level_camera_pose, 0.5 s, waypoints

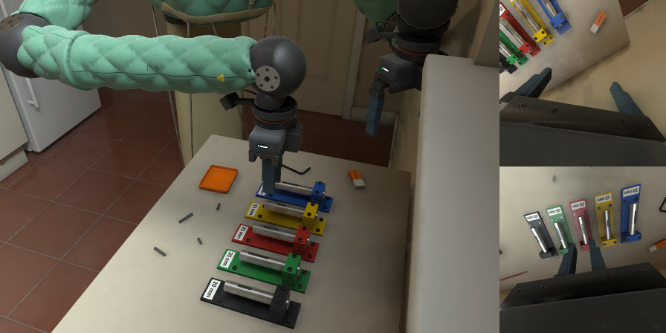R 37 452 574, 0 100 0, 33 0 94, 24. L 267 378 656, 0 100 0, 90 0 43, 110. Camera 1404, 0 59 81, 100 0 0
R509613394500600500533500594024 L567594414500600500590500543110

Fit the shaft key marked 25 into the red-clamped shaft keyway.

R509611394500600500533500594024
